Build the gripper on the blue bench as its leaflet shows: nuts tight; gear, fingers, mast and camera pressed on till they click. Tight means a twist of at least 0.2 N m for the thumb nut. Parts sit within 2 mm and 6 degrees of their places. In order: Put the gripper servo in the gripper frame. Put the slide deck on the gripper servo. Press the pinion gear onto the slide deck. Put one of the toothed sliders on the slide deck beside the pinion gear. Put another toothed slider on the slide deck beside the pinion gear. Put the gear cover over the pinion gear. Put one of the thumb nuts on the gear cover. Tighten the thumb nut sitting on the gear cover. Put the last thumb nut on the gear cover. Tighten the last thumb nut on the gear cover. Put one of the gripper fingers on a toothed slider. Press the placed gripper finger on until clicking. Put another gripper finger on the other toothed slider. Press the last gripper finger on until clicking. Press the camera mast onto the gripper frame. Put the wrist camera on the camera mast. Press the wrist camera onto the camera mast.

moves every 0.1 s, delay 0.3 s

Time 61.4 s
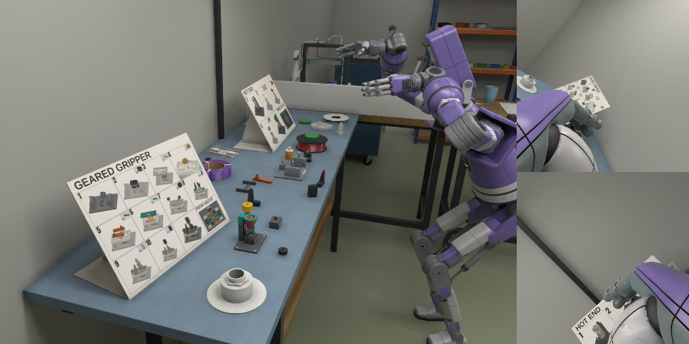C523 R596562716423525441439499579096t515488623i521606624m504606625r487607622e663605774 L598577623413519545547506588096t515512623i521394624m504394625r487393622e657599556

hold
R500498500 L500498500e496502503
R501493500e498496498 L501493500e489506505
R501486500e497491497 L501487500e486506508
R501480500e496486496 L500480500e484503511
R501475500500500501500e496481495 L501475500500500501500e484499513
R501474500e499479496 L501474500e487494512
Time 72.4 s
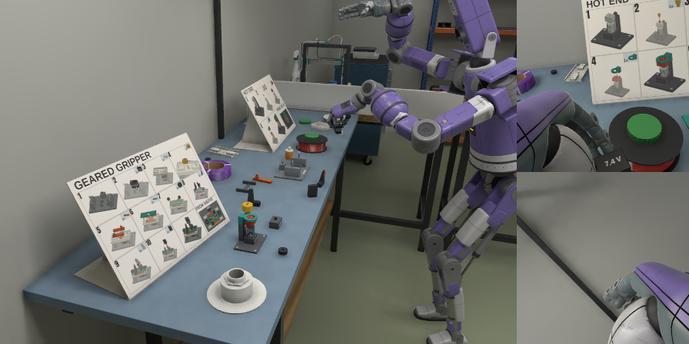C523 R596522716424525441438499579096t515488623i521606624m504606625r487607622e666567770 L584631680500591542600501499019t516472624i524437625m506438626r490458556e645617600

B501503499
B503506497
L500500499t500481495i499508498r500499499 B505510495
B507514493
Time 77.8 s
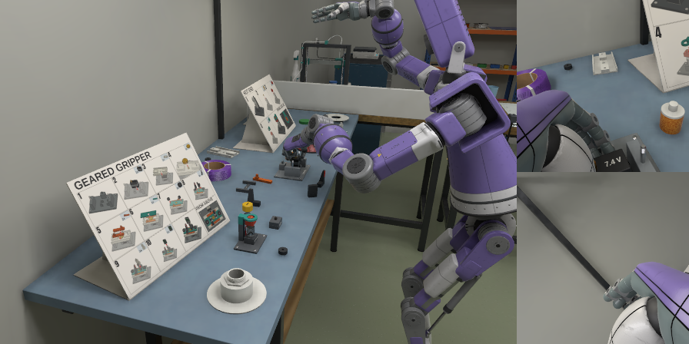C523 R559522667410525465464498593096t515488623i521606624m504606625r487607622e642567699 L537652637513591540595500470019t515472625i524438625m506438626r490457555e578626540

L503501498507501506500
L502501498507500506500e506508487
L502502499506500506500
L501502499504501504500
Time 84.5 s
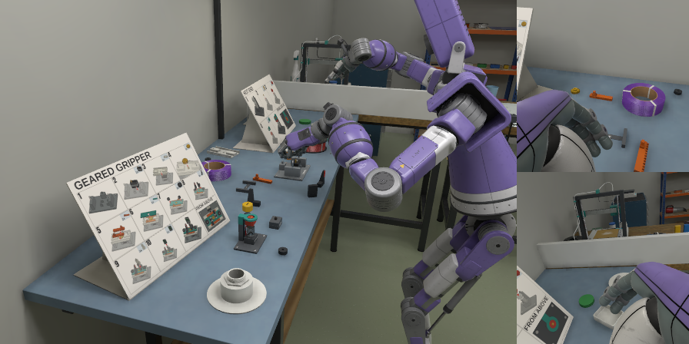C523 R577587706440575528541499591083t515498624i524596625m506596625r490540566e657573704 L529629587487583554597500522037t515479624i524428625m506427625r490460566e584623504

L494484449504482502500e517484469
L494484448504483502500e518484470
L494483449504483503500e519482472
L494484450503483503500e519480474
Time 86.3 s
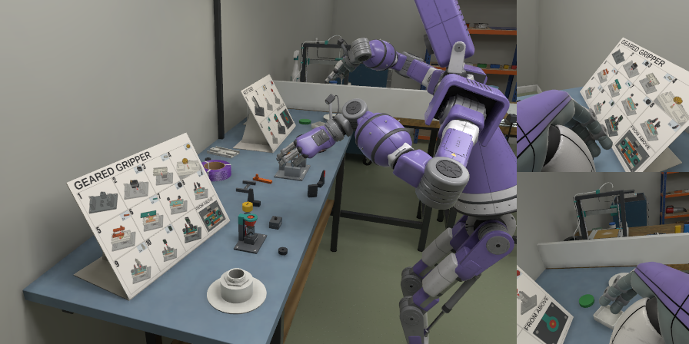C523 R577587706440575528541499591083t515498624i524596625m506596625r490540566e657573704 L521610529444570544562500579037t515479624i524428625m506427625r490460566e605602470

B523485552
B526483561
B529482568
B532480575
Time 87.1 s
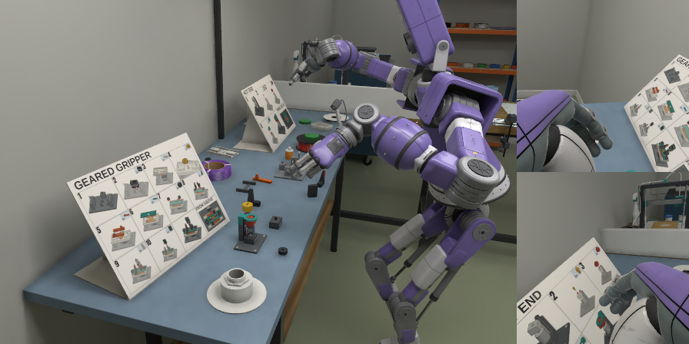C523 R531587690435575510514499599083t515498624i524596625m506596625r490540566e608573711 L527610504434570527538500593037t515479624i524428625m506427625r490460566e624602471

B529483566
B526484559
B522486551
B517488542
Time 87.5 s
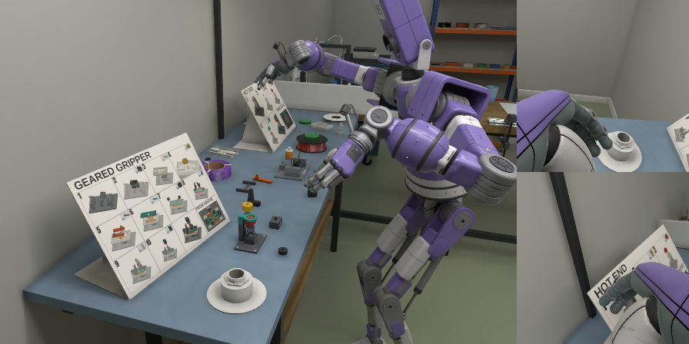C523 R497587669434575495491499600083t515498624i524596625m506596625r490540566e568573706 L535610487430570511516500599037t515479624i524428625m506427625r490460566e638602476

B512491530
B507495516
hold
hold
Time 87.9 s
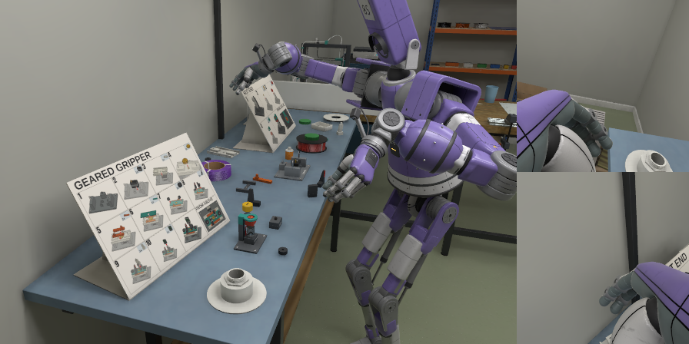C523 R479587651436575486477499597083t515498624i524596625m506596625r490540566e542573697 L543610476429571501501500600037t515479624i524428625m506427625r490460566e646602481

hold
hold
hold
hold
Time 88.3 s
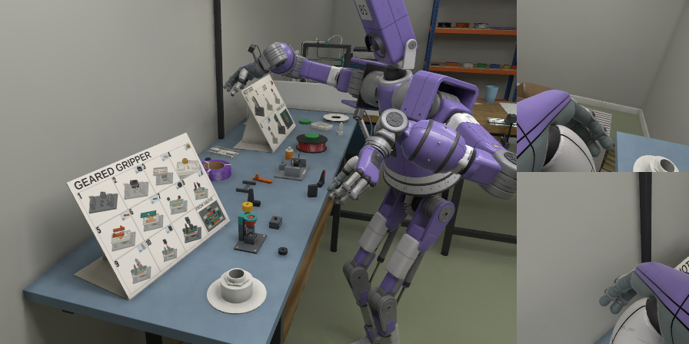C523 R474587645436575483473499596083t515498624i524596625m506596625r490540566e537573695 L545610473429571498497500600037t515479624i524428625m506427625r490460566e648602483

hold
hold
R499507504500503498500
R497516510501506496500e500500500
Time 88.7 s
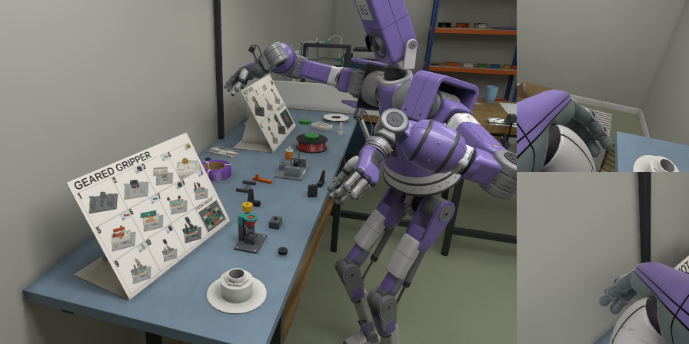C523 R474587646436575483473499596083t515498624i524596625m506596625r490540566e537573695 L545610474429571498497500600037t515479624i524428625m506427625r490460566e648602483

R494528517501509493500e501500501
R492536522501513490500e499502499
R491543526501515488500e497506497
R491544526501515488500
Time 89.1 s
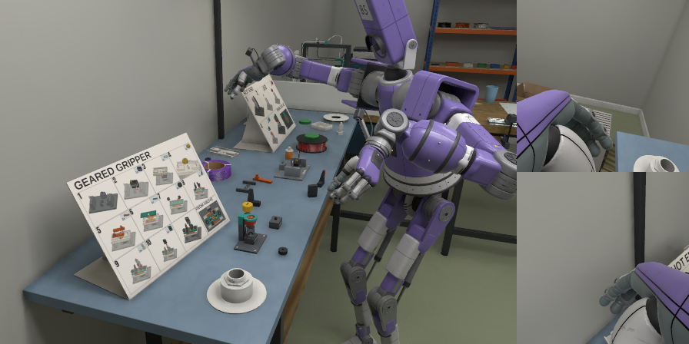C523 R474590648438577486477499597083t515498624i524596625m506596625r490540566e537573695 L545610473429571498497500600037t515479624i524428625m506427625r490460566e648602483

R491546528500516488500
R490543527500516488500
R490546528499516488500
R490544527498515489500
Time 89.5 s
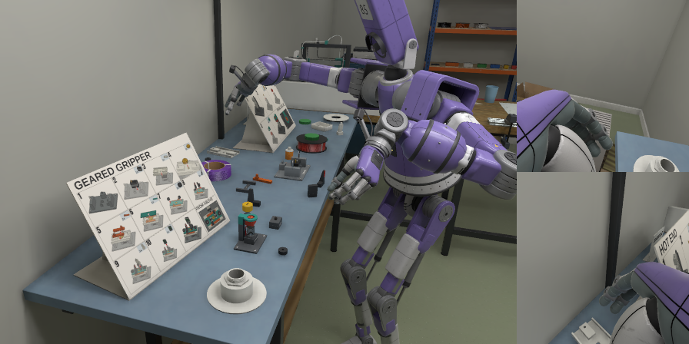C523 R470610660451587500501500600083t515498624i524596625m506596625r490540566e536576695 L545610473429571498497500600037t515479624i524428625m506427625r490460566e648602483

R491546528497516488500
R491543527496516489500
R490543527496515490500
R491541527496514491500
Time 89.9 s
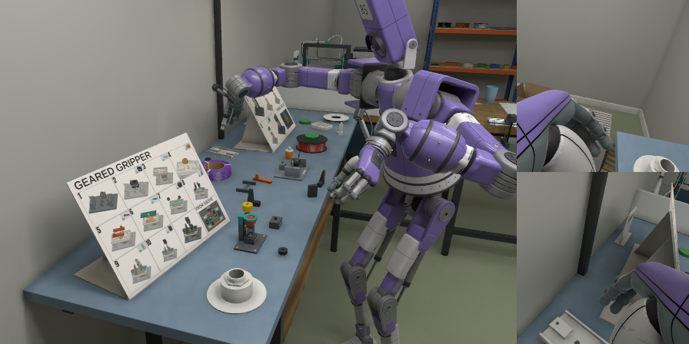C523 R466630672469595508525500597083t515498624i524596625m506596625r490540566e533581691 L545610474429571498497500600037t515479624i524428625m506427625r490460566e648602483

R493532521497511493500
R495521514498507495500
R498509506499503498500
hold
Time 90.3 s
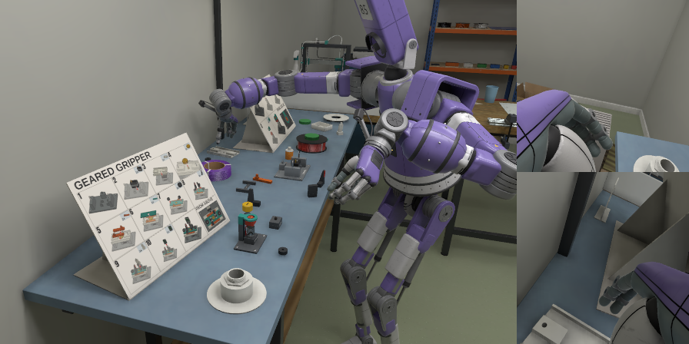C523 R463649684486599507545500589083t515498624i524596625m506596625r490540566e529588683 L545610474429571498497500600037t515479624i524428625m506427625r490460566e648602483

hold
hold
R499506500
R498513500
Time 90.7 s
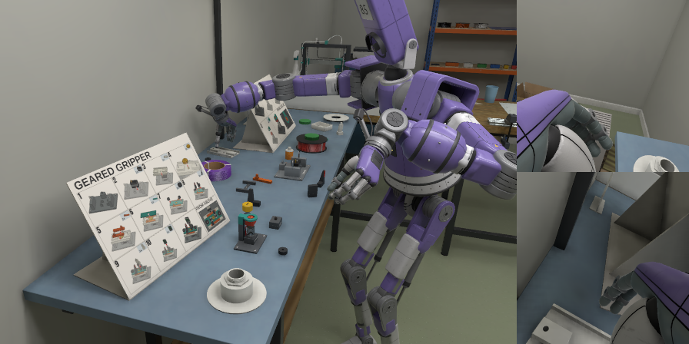C523 R463652686489599506549500587083t515498624i524596625m506596625r490540566e526591678 L545610473429570498497500600037t515479624i524428625m506427625r490460566e648602483

R498520500
R499521500
R500518501
R500510501
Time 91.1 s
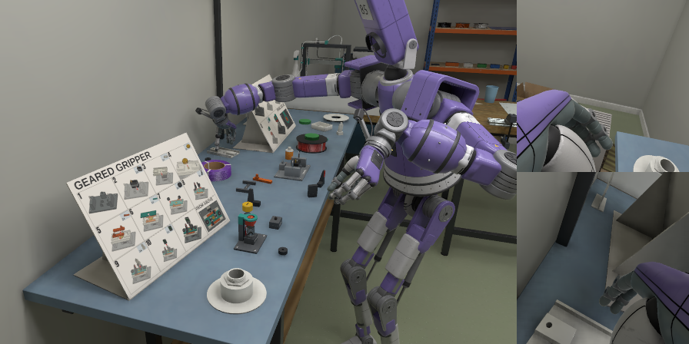C523 R462656686489599506549500587083t515498624i524596625m506596625r490540566e526592677 L545610474429571498497500600037t515479624i524428625m506427625r490460566e648602483

R499504500
Rm501501500
hold
Rm501500501
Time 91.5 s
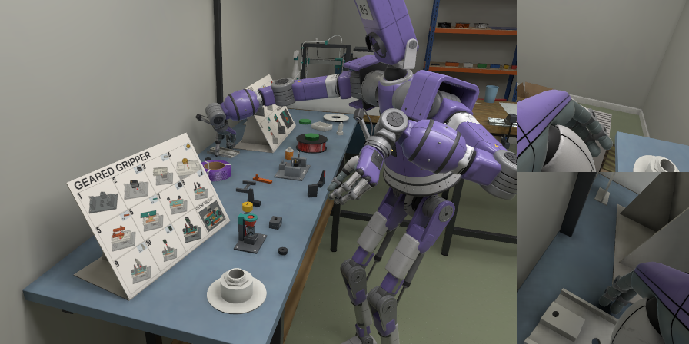C523 R462662687489599506549500587083t515498624i524596625m506596625r490540566e526595674 L546610473429570498497500600037t515479624i524428625m506427625r490460566e648602483

Rt500504500i500497500m500496501
Rt500506500i500495500m500494501
Rt500506500i500495500
R499502500t500506500i500495500
Rt500506500i500495500m500495500
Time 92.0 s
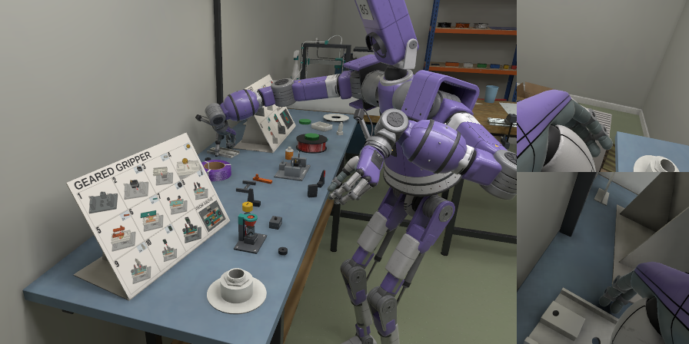C523 R462662686490599507549499587082t515499624i524595625m506596625r490540566e525596673 L546610473429570498497500600037t515479624i524428625m506427625r490460566e648602483

Rt500505500i500495500m500495500
Rt499500500i500499500m500495500
Rt500499500m500494500
hold
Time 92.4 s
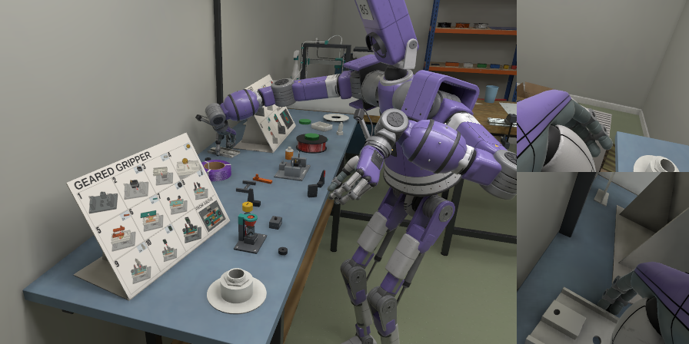C523 R462662687490599507549499587071t515506624i524589625m506594625r490540566e526596673 L546610473429570498497500600037t515479624i524428625m506427625r490460566e648602483

Rm500494501
Rm500495501
Rm500495501
hold
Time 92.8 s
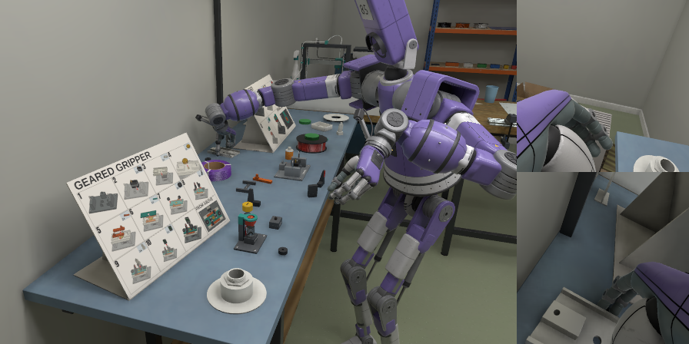C523 R462662687490599507549499587069t515505624i524589625m506590625r490540566e526596673 L546610473429570498497500600037t515479624i524428625m506427625r490460566e648602483

Rm500495500
hold
Rm500495500
Rt500508500i499496500m500497500r500500499
Rt501517500i499492500m500493500r500500497
Rt501523498i499489500m500490499
Rt501521498m500489499r500500497
Ri499488500m499488499r500500497
Ri499487500r500500497
Rr500500497
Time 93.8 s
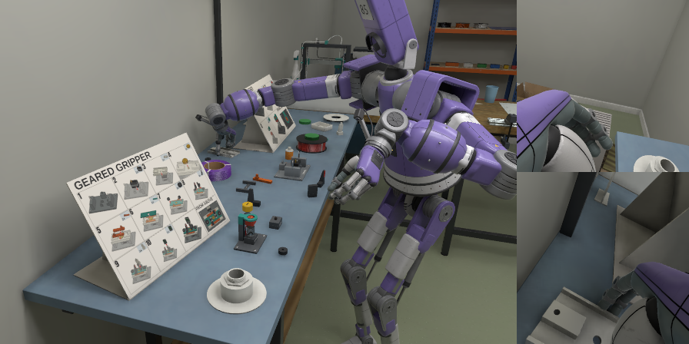C523 R462662687490599507549499587065t515508624i524588625m507588625r490540564e526596673 L546610473429570498497500600037t515479624i524428625m506427625r490460566e648602483

hold
R500500499r500501497
R500496499
R499487499
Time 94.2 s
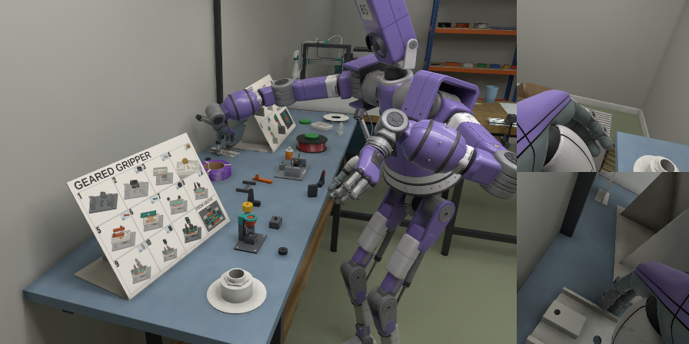C523 R462662687490599507549499587065t515508624i524588625m506588625r490540560e526596673 L546610473429570498497500600037t515479624i524428625m506427625r490460566e648602483

R500479499t501522498i500489499r500501499
R503477494500497500500
R505477487500493500500
R508484478500488500500r500501499
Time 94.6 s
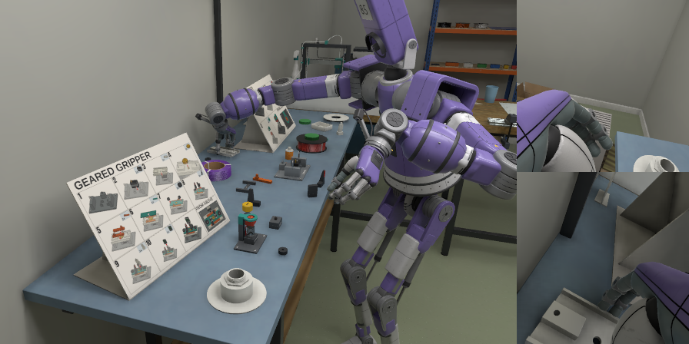C523 R462660686489599506549500587065t515507624i523587625m506587625r490541557e526594675 L545610474429571498497500600037t515479624i524428625m506427625r490460566e648602483

R511490471500484500500
R513494467500481499500
R513495467500481499500
R513495466499481500500e503493507
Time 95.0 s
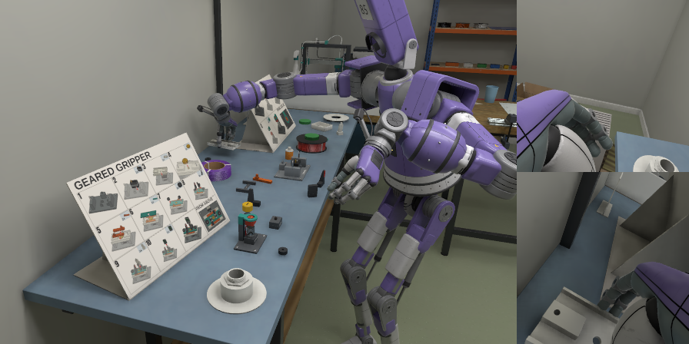C523 R464651681488599505540500592065t515507624i524587625m506587625r490542556e528590681 L545610474429570498497500600037t515479624i524428625m506427625r490460566e648602483

R512495466499481500500
R512495466500481499500
R513495466500481499500
R513495465500481499500
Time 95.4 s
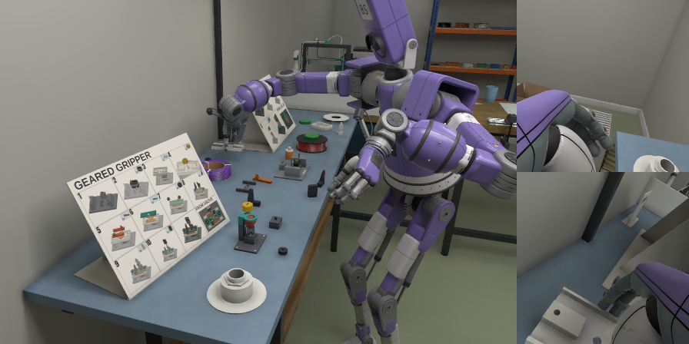C523 R469648666487599502513500599065t515507624i524587625m506587625r490543555e530587685 L545610473429571498497500600037t515479624i524428625m506427625r490460566e648602483

R513495465500480500500
R512495466499481500500
R512495467499481500500
R512495466500481500500
